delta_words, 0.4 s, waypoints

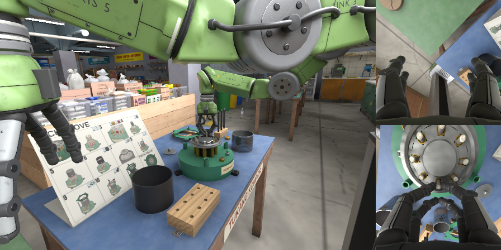R 80 281 834, -1 100 0, -99 -1 12, 5, tips 18 -10 146, 18 11 146, -18 6 146, -18 -6 146. L -195 126 203, 0 100 0, -15 0 99, 126, tips 18 74 147, 18 -74 147, -18 -74 147, -18 74 147. Base. Camera 1186, -1 28 96, 100 4 0

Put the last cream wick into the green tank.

R right 10 up 36 away 17 ccw 14 open 6t500497500i500503500m500504500r500496500 L right 0 B500500500
